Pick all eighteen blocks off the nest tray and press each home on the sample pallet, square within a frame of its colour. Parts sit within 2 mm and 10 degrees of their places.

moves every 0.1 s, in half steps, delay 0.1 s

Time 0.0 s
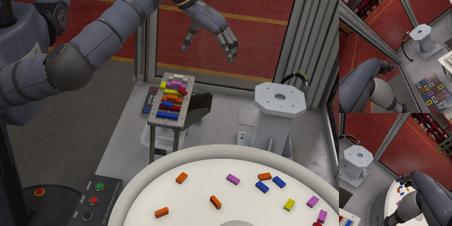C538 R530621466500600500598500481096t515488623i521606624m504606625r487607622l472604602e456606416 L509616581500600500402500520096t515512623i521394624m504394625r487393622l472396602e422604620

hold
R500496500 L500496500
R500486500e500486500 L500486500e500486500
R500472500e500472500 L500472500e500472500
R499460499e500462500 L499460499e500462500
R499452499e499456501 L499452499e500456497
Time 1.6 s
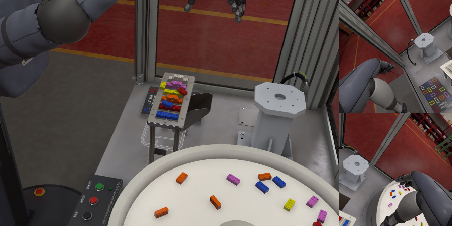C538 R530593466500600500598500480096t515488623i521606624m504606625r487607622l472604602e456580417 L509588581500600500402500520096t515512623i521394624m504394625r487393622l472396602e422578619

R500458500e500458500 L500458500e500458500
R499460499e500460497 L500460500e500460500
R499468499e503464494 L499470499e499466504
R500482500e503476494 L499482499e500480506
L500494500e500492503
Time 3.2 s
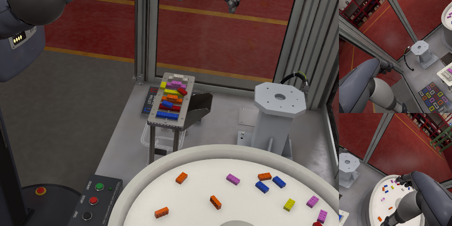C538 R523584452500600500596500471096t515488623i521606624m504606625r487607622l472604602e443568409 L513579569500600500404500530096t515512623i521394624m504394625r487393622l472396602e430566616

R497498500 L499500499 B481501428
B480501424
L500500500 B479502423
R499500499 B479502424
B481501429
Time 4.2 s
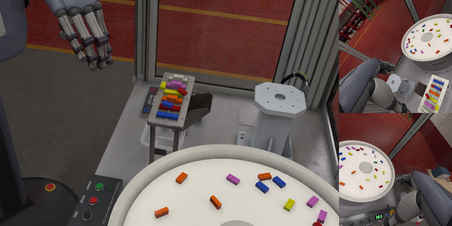C538 R465583397500600500570500429096t515488623i521606624m504606625r487607622l472604602e376568398 L513579505500600500430500572096t515512623i521394624m504394625r487393622l472396602e464566586

R503500500
R504500501 L503500503
hold
hold
L497500500
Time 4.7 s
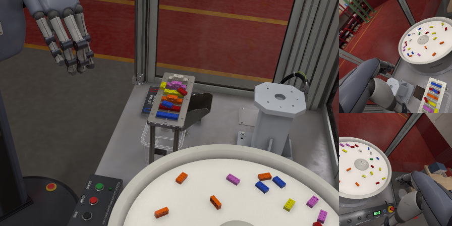C538 R461583395500600500567500426096t515488623i521606624m504606625r487607622l472604602e371568399 L512579501500600500433500574096t515512623i521394624m504394625r487393622l472396602e465566584

hold
hold
hold
R501500501
hold
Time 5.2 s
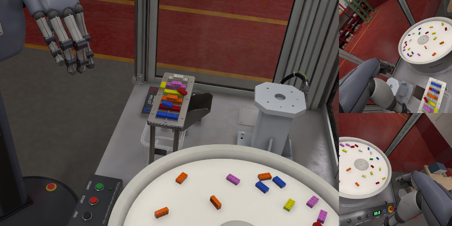C538 R461583395500600500567500426096t515488623i521606624m504606625r487607622l472604602e371568399 L512579501500600500433500574096t515512623i521394624m504394625r487393622l472396602e465566584

hold
Lm500502500
Li498500500m500519499r500511501l500502501
Li496500500m500544485r500542494l502524507
Li495500500m502554462r502563467l506554496
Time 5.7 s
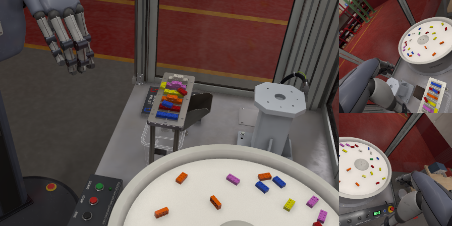C538 R461583395500600500567500426096t515488623i521606624m504606625r487607622l472604602e372568399 L512579501500600500433500574096t515512623i520394624m504407625r487401622l472398604e465566584

Lm502540457r503550448l507560468
Li498500500m502516470l505537455
Ll501510466
Lm500501494l500500486
Lm500500496r500499495l500499494
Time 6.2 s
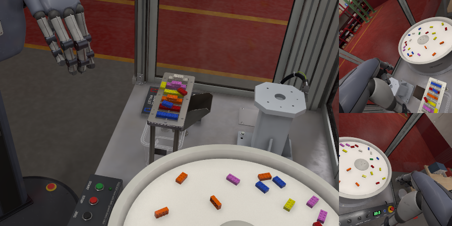C538 R461583395500600500567500426096t515488623i521606624m504606625r487607622l472604602e372568399 L512579501500600500433500574072t515512623i515395624m506456578r490461571l478462564e465566584

L501502501m500500497
L506514503501504501500r500500498
L512534505503512503500r500500499
L519556509506520503500
L525580514506528503500
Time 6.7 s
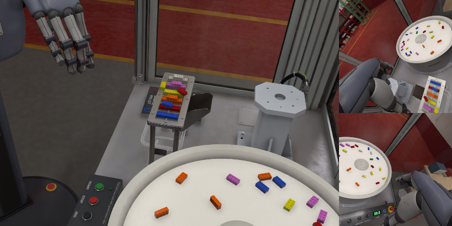C538 R461583395500600500567500426096t515488623i521606624m504606625r487607622l472604602e371568399 L514583502499600501437498578072t515512623i515394624m506456575r490460566l479461560e467569584

L526600516507534504500e536582511
L523616513506540505500e537598509
L518628510504544504500
R499500499 L510634507501546501500
L500636503499548501500
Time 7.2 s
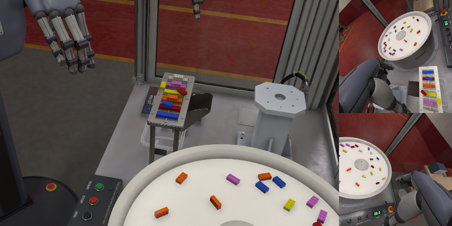C538 R461583395500600500567500426096t515488623i521606624m504606625r487607622l472604602e371568399 L520613506498600507468492595072t515512623i515394624m506456575r490460566l479461560e475591586

L490634499496546502500
L484626497494544500500e499604499
L480612493494540500500e493586496
L477592493493532499500e491576492
L478570491493526499500e488562495
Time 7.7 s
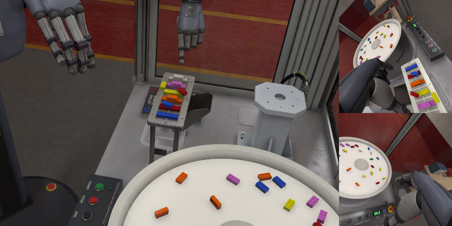C538 R461583395500600500567500426096t515488623i521606624m504606625r487607622l472604602e372569399 L517646505499600503508497600072t515512623i515394624m506456575r490460566l479461560e477620586

L481550494496518499500e490542496
L488526495497510500500
L496510499
L500502500
hold
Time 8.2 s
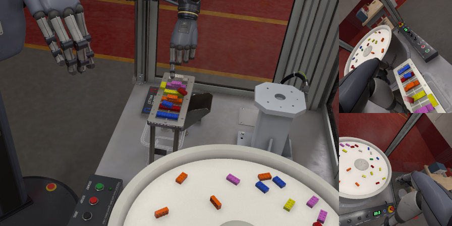C538 R461583395500600500567500426096t515488623i521606624m504606625r487607622l472604602e371568399 L514655503500600500519500598072t515512623i515394624m506456575r490460566l479461560e475630585

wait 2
L497500503t500499500i500501500
L488508516t500491502i500509502
L478522531500502497500t500488501i500512501
L469542547t500486499i500515496
L462556554501500499500t500489495i500512492
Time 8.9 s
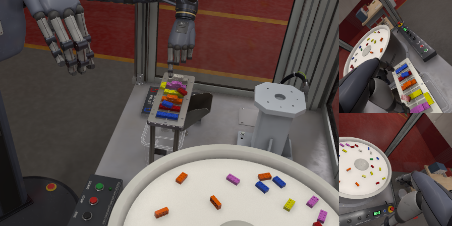C538 R461583395500600500567500426096t515488623i521606624m504606625r487607622l472604602e371568399 L511658506500600500519500598060t515504625i515403625m506456575r490460566l479461560e472635587

L470562546t500489489i501513483
L480560528t501489484i501511486
L491552510t501490487i500503492
L499540501i500503498
L500522500t500497498
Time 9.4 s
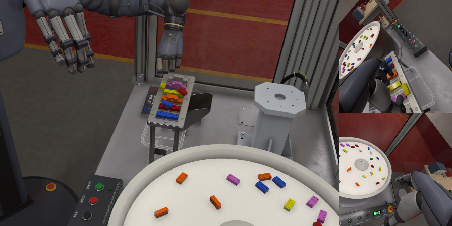C538 R461583395500600500567500426096t515488623i521606624m504606625r487607622l472604602e371568399 L505673516501600500519500598030t517485609i516423608m506456575r490460566l479461560e458649590

Lt500496499i501507498m500500499r500500499l500500499
Lt500499500i500501500r500499500l501500500
hold
L500502500
L501520499m500500501
